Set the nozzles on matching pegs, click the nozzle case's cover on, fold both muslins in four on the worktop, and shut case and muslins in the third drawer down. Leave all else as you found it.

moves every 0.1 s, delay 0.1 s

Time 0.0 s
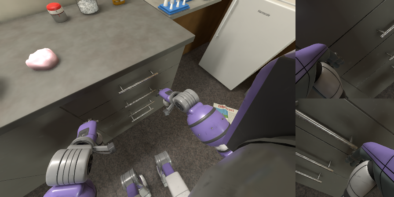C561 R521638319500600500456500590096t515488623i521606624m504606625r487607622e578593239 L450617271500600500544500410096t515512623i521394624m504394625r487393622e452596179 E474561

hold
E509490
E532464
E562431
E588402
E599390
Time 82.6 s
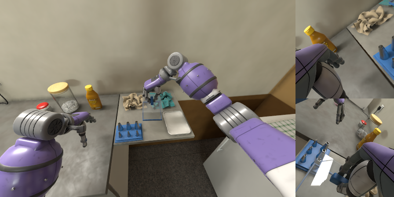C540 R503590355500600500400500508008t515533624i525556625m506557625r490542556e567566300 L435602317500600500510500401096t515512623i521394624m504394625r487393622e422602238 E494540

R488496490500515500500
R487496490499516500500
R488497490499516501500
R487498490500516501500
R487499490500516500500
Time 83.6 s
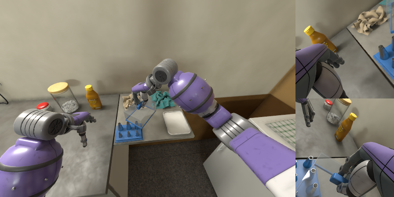C540 R490588345500600500420500560008t515533624i525556625m506557625r490542556e567572296 L435602317500600500510500401096t515512623i521394624m504394625r487393622e422602238 E494540

R487500491500515500500t505531486i495484493m499486493r500501499
R487500490500516500500
R487500490500516500500
R486500490500515500500
R486500490500516500500
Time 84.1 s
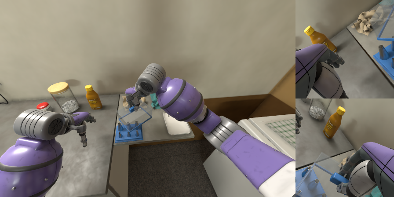C540 R482588339500600501443499582008t515534624i524556626m507557626r490543555e558576296 L435602317500600500510500401096t515512623i521394624m504394625r487393622e422602238 E494540

R487500490500515500500
R487500490499515500500e484497505
R487500491499516500500e487491508
R489501492500516500500e487490508
R492505494500515500500e490491506
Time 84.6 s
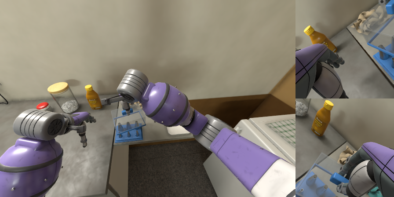C540 R476588334499600500466500594008t515534624i524556626m507557626r490543555e551575297 L435602317500600500510500401096t515512623i521394624m504394625r487393622e422602238 E494540

R496509497500515499500e493493505
R499508499500512500500e495494503
R500506500500508500500e498496502
R500503500500504500500e499497501
R500501500
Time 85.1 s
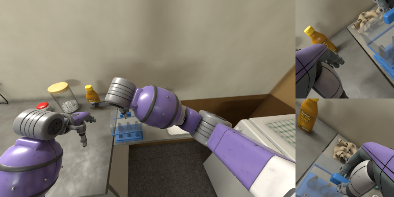C540 R474592333500600500488500599008t515534624i524556626m507557626r490543555e548571299 L435602317500600500510500401096t515512623i521394624m504394625r487393622e422602238 E494540

hold
hold
R500505500500502500500
R500510501501503500500e502499501
R500515501e505496503
R501518501501502500500e505500500
